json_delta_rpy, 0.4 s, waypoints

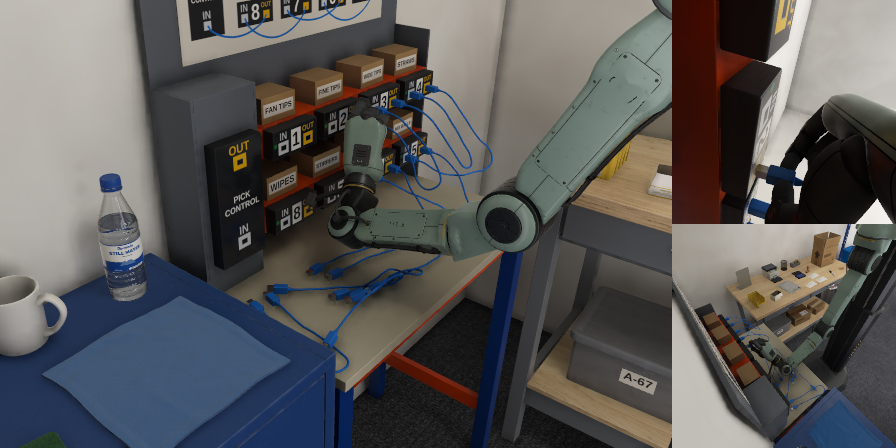R 690 -108 267, 52 -85 8, -5 7 100, 2, tips 22 40 128, 24 68 131, 8 55 75, -14 52 67. Base. Camera -176 830 714, 63 -61 -48, -69 -72 2

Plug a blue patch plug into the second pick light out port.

{"arm": {"position": {"x": 3.3, "y": 0.0, "z": -0.7}, "rotation": {"roll": 0.0, "pitch": 0.1, "yaw": 0.1}, "grip": 0.00, "thumb": {"thumb_x": 3.9, "thumb_y": 18.9, "thumb_z": -9.5}, "index": {"index_x": 4.2, "index_y": -18.0, "index_z": -11.9}, "middle": {"middle_x": 0.0, "middle_y": 0.0, "middle_z": 0.1}, "ring": {"ring_x": 0.0, "ring_y": 0.0, "ring_z": 0.1}}, "base": {"forward": 0.2, "left": 0.0, "turn_left": 0.0}}
